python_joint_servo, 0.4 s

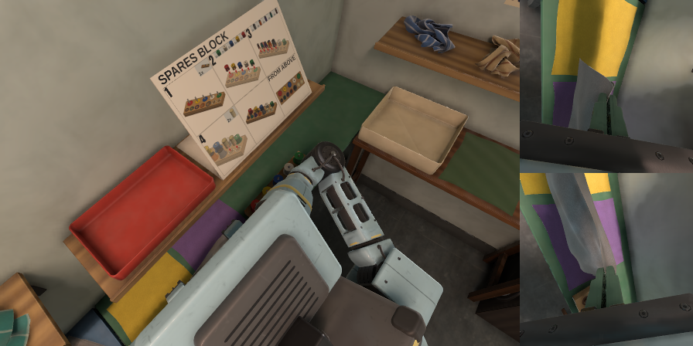R joints 140 32 -77 131 -105 103 4, 465 -99 204, 62 0 -79, 79 1 62, 2. L joints 142 31 -79 131 76 -102 7, 460 92 204, 62 0 -79, 79 1 62, 2. Torso joints 278. Base. Camera 195 27 969, 38 -38 -84, -76 -64 -6
right.servo_j([2.437, 0.550, -1.336, 2.278, -1.833, 1.802, 0.076])
right.gripper.move(0.002)
left.servo_j([2.486, 0.535, -1.377, 2.282, 1.335, -1.772, 0.130])
left.gripper.move(0.002)
torso.move(0.278)
base.move(0.000, 0.000, 0.000)

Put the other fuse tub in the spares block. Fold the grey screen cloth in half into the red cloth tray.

right.servo_j([2.365, 0.539, -1.285, 2.247, -1.847, 1.840, 0.035])
right.gripper.move(0.000)
left.servo_j([2.396, 0.521, -1.311, 2.259, 1.304, -1.829, 0.090])
left.gripper.move(0.003)
torso.move(0.317)
